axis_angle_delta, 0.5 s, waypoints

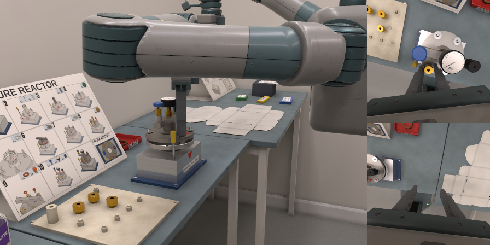R 474 -133 268, 0 0 -100, 0 -100 0, 70. L 437 187 140, 3 -1 -100, 41 -91 2, 29. Base. Camera 42 1028 414, 40 -88 -27, -91 -41 -2

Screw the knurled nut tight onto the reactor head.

right position: 0.0 0.0 0.0
left position: 0.0 0.0 0.1; rotation: -0.04 0.02 1.00 73.1
base: 0.0 0.0 0.0
